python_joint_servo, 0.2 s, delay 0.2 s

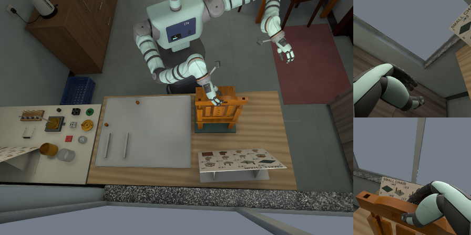R joints 81 14 -18 75 62 -111 115, 635 16 1226, 21 58 -79, 92 -39 -4, 18, tips 12 24 105, 18 54 105, 4 55 105. L joints 51 101 -41 117 64 -65 80, 521 440 1163, 38 24 -90, -90 -16 -42, 23, tips 13 -22 105, 17 -57 105, 4 -57 105. Torso joints 293. Base. Camera 979 -224 2007, -39 1 -92, 32 94 -12
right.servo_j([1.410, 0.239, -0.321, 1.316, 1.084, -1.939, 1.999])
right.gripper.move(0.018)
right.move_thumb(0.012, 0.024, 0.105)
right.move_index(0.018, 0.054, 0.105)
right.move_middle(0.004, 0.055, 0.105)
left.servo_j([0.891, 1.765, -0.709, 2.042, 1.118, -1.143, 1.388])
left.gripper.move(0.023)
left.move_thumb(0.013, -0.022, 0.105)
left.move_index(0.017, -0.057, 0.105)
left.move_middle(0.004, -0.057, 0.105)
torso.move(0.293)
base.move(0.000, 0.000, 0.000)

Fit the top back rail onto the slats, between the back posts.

right.servo_j([1.392, 0.237, -0.328, 1.326, 1.072, -1.927, 1.997])
right.gripper.move(0.003)
right.move_thumb(0.013, 0.037, 0.101)
right.move_index(0.017, 0.045, 0.102)
right.move_middle(0.004, 0.051, 0.104)
